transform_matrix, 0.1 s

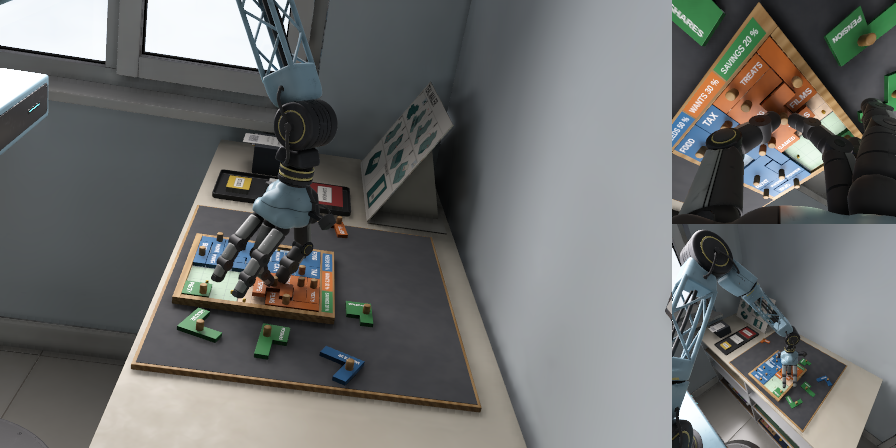R 634 53 61, -5 -4 -100, -73 -68 7, 8, tips 0 -17 176, 30 106 171, 0 15 178, -30 106 170. Base. Camera 622 -1199 706, 8 92 -39, 99 -2 15
matrix: 0.682 -0.730 -0.054 0.634 -0.732 -0.680 -0.043 0.053 -0.005 0.069 -0.998 0.061; gripper: 0.008; thumb: 0.000 -0.017 0.176; index: 0.030 0.106 0.171; middle: 0.000 0.015 0.178; ring: -0.030 0.106 0.170
base: 0.000 0.000 0.000

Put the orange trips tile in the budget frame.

matrix: 0.682 -0.729 -0.054 0.634 -0.731 -0.681 -0.043 0.054 -0.006 0.069 -0.998 0.057; gripper: 0.000; thumb: 0.000 -0.012 0.174; middle: 0.000 0.009 0.176
